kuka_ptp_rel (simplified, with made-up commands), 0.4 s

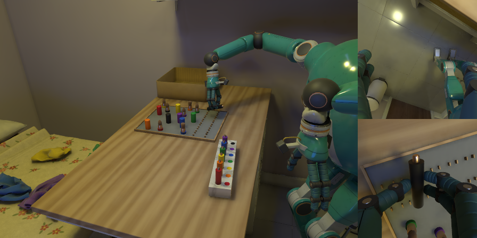R joints 64 93 -51 101 110 -74 -30, 445 -368 853, -6 29 -96, 61 77 19, 15, tips 0 -16 145, 12 16 146, -12 16 146. L joints 112 109 -87 125 -75 83 -51, 375 378 955, 0 0 -100, 0 -100 0, 126, tips 0 75 145, 12 -74 147, -12 -74 147. Torso joints 420. Camera 707 899 1411, -5 -90 -44, -100 8 -4

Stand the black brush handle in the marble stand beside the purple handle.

R: PTP_REL {A1 0.50, A2 -6.26, A3 1.62, A4 -3.89, A5 9.62, A6 -1.50, A7 7.34}
R: GRIP(0.0)
